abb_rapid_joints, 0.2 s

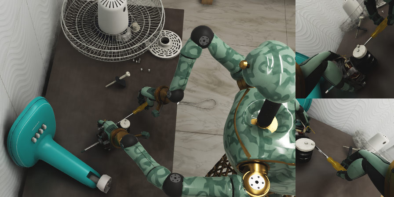R joints 131 17 30 121 66 59 -28, 422 -167 54, 14 8 -99, 72 -69 5, 10, tips 14 26 105, 19 49 106, 4 49 105. L joints 92 10 73 62 92 29 -172, 531 -36 49, 13 -11 -99, -68 72 -17, 71, tips 4 1 104, 19 -84 106, 3 -81 105. Torso joints 568. Camera 373 714 1615, 2 -50 -86, -100 -9 3
T_ROB_R: MoveAbsJ [130.6,17.2,30.1,121.5,65.5,58.7,-28.4], vmax, fine, tool0;
T_ROB_R: g_MoveTo 10.4;
T_ROB_R: Set_thumb [13.9,26.1,104.7];
T_ROB_R: Set_index [18.6,49.1,105.8];
T_ROB_R: Set_middle [3.7,49.2,105.2];
T_ROB_L: MoveAbsJ [91.5,10.1,72.7,61.7,91.9,29.2,-171.7], vmax, fine, tool0;
T_ROB_L: g_MoveTo 70.6;
T_ROB_L: Set_thumb [3.7,0.6,103.5];
T_ROB_L: Set_index [18.7,-84.4,105.6];
T_ROB_L: Set_middle [3.5,-80.9,105.2];
Set_torso [568.4];

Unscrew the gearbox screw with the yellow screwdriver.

T_ROB_R: MoveAbsJ [132.0,25.1,29.5,115.3,79.1,48.3,-47.1], vmax, fine, tool0;
T_ROB_R: g_MoveTo 0.5;
T_ROB_R: Set_thumb [17.8,44.2,98.6];
T_ROB_R: Set_index [16.8,35.5,100.1];
T_ROB_R: Set_middle [3.9,44.6,103.2];
T_ROB_L: MoveAbsJ [90.9,10.2,72.5,61.9,91.6,28.4,-171.8], vmax, fine, tool0;
T_ROB_L: g_MoveTo 55.9;
T_ROB_L: Set_thumb [14.6,-47.3,93.6];
T_ROB_L: Set_index [17.0,-53.6,107.5];
T_ROB_L: Set_middle [3.5,-63.7,103.8];
